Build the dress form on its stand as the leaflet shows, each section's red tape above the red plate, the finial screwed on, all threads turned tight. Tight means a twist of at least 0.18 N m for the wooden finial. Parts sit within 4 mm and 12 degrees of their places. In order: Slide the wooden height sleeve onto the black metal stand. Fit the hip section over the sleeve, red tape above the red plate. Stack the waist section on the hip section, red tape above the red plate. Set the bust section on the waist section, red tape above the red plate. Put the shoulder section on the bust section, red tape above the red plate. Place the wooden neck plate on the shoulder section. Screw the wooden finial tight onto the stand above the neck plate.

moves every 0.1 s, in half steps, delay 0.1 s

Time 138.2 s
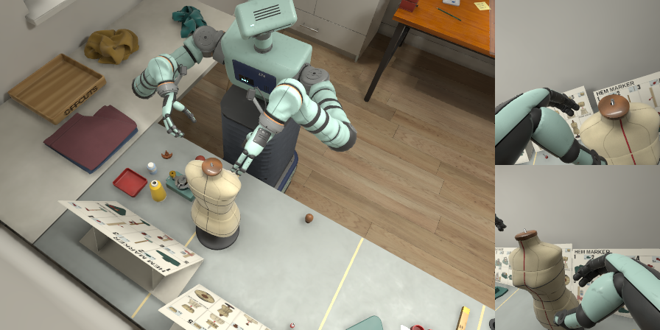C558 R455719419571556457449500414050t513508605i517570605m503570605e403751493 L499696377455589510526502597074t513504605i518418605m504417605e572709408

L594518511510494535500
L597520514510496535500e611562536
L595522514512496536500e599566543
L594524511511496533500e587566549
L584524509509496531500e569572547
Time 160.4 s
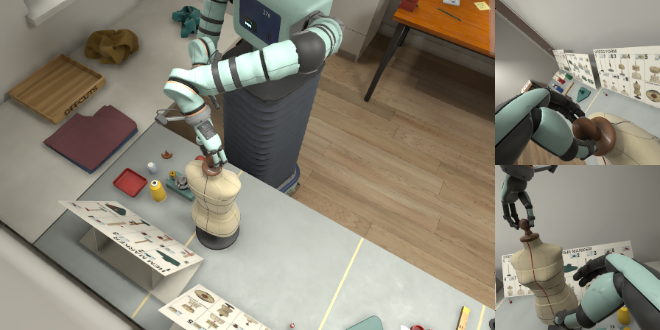C558 R471714432555556438425500434050t513508605i517571605m503570605e459742528 L478693374501600500430501571034t513484604i520438605m505438605e532632407

hold
L501498504
hold
hold
L503496503500502500500t500499500i500501500
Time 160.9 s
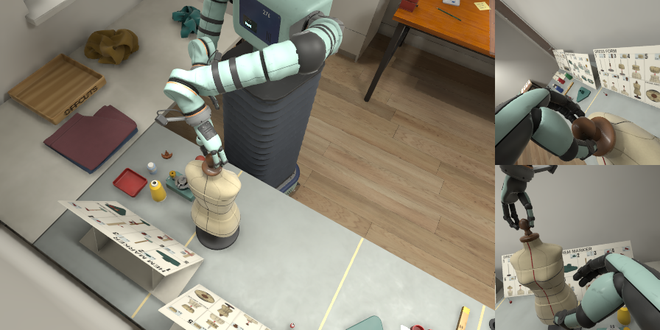C558 R471714432555556438425500434050t513508605i517571605m503570605e459742528 L478693374501600500430501571034t513484604i520438605m505438605e532632407

L503496503500504502500t500495500i500505500m501504500
L501496504500504502500
L501496504500504500500i500505500
L501496502500504500500t500499500i501500500m500499500
L501496502500504500500t501487497i499506499m500504499
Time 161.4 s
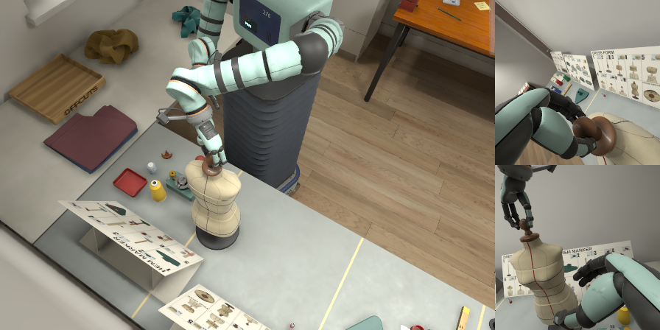C558 R471714432555556438425500434050t513508605i517571605m503570605e459742528 L478693374500600500432500574028t513481605i520442605m506441605e533632406

L501496502500506500500t502475492i498512497m499510497
L501496502500512500500t504467486i498517494m499515494
L504498501500546500500m499512495
L504498501500584500500t503469487i498518494m500512495
L504498501502600500500t503472489i497516495m500511496
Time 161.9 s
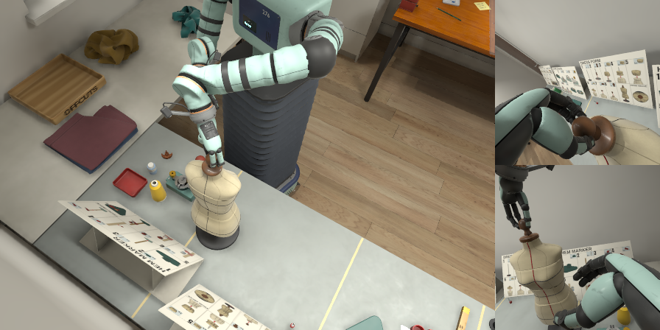C558 R471714432555556438425500434050t513508605i517571605m503570605e459742528 L478693374500600500455500589022t513478604i521443605m505444604e538633404

L504498499502604500500t502476492i497514496m500509497
L502498500500604500500t501481494i498512497m500507498
L502498500500604502500t500485496i499510498m500504499
L501498502501606502500t500488497i499508498m500503499
L501498502502606500500t500491498i499507499m500502500
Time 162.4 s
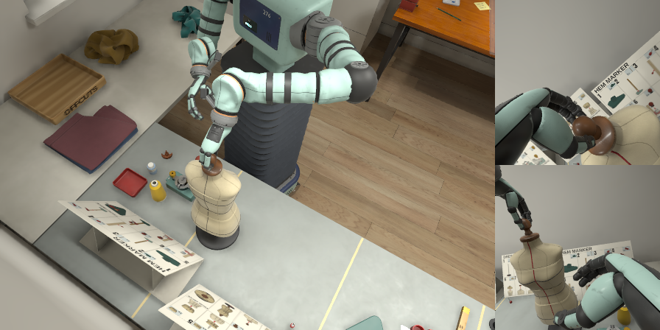C558 R471714432555556438425500434050t513508605i517571605m503570605e459742528 L478693374500600500550500587023t513478604i521442606m505444604e562643397

L501498502502604500500t499493499i499506499m500502500
L500498502501604502500i499508498
L499498504501604502500t499491498i498510498m500504499
L501498504500604502500t500492498
L501498504500604500500i499508498
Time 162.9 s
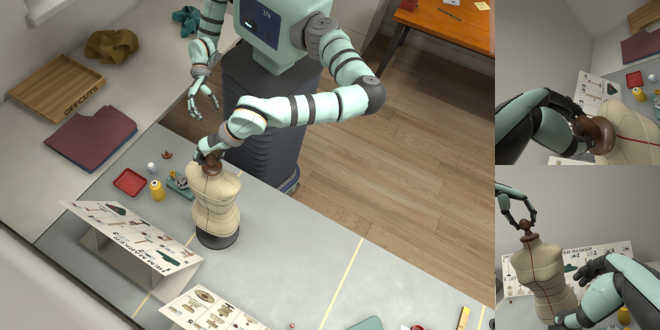C558 R471714432555556438425500434050t513508605i517571605m503570605e459742528 L478693374501600500600499506024t512478604i520441606m505443605e571652396

L501498504502604500500t501493498i499507498
L499498504502604500500
L501496506500598500500i499509498e398534497
L503496507500560500500t501489497i499511497m501506498
L503498505t501485496i499512497m501507497
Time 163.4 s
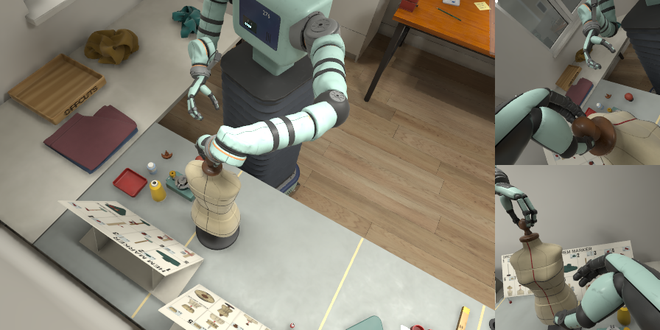C558 R471714432555556438425500434050t513508605i517571605m503570605e459742528 L477693374499600500564501423024t512479604i520442606m505443605e552662393

L503496505499502498500t501484496
Lt502484496i498511497
hold
Lt502489497i498508498m500505498
L503496505500498500500t501496499i500503499m500502499
Re498498500 L503498505500488500500t500501500i501500500m500499500e507514497
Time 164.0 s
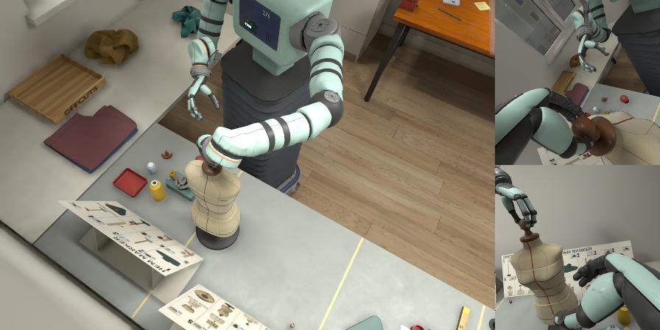C558 R471714432555556438425500434050t513508605i517571605m503570605e459742528 L477693374500600500561500421023t511478604i520443605m506443605e548663393

L503498503500450498500t500501500i500499500m500499500
L503496503500412498500t500502500i500498500m500498500
L505496503498396500500t501502500i500498500m500498500
L503496503498394501500t500504500i500496500m500497500
L501496502500394502500m500498500
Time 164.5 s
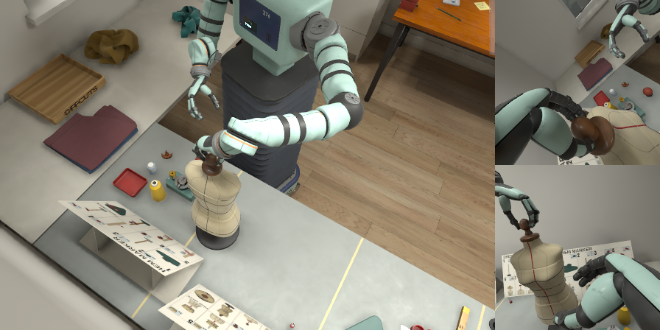C558 R471714432555556438425500434050t513508605i517571605m503570605e459742528 L478693374502600500594498465029t511481604i521440606m506439605e563663393

L499496504500394502500t500502500
L499496506500394502500
L499496506500394502500m500501500
L499496504498392501500t501500500i499500500m500501500
L499494504498392501500m499500500
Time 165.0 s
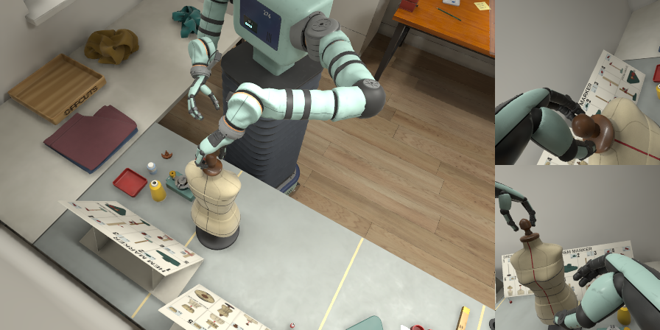C558 R471714432555556438425500434050t513508605i517571605m503570605e459742528 L478693374501600501580498560034t511484604i521437606m506438605e570654395

L499494506498394501500t501500500i499501500m500499500
L499496506496394499500t501500500
L499496506496394499500
L499494506496394499500e405448527
L499494506496404499500
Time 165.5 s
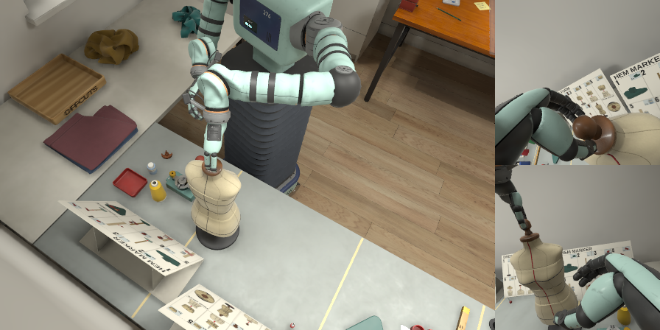C558 R471714432555556438425500434050t513508605i517571605m503570605e459742528 L478693374500600502491498600034t512484604i520438606m506437605e551645397

L499496506498414500500e414448542
L501496504498432500500e427444549
L501490502496464499500
hold
hold
